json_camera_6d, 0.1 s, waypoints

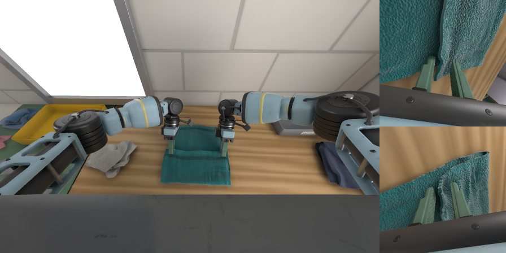R 155 119 592, -5 96 29, -7 29 -96, 26. L -86 110 602, -5 96 29, -7 29 -96, 26. Base. Head 0 52. Camera 1373, 0 -62 -79
{"right": {"position": [0.155, 0.119, 0.592], "rotation": [0.996, 0.067, -0.052, -0.069, 0.288, -0.955], "gripper": 0.026}, "left": {"position": [-0.086, 0.110, 0.602], "rotation": [0.996, 0.073, -0.054, -0.073, 0.287, -0.955], "gripper": 0.026}, "base": [0.000, 0.000, 0.000], "head": [0.000, 0.907]}

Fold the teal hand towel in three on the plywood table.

{"right": {"position": [0.155, 0.120, 0.590], "rotation": [0.996, 0.070, -0.050, -0.069, 0.296, -0.953], "gripper": 0.026}, "left": {"position": [-0.086, 0.111, 0.601], "rotation": [0.996, 0.073, -0.052, -0.071, 0.291, -0.954], "gripper": 0.026}, "base": [0.000, 0.000, 0.000], "head": [0.001, 0.901]}
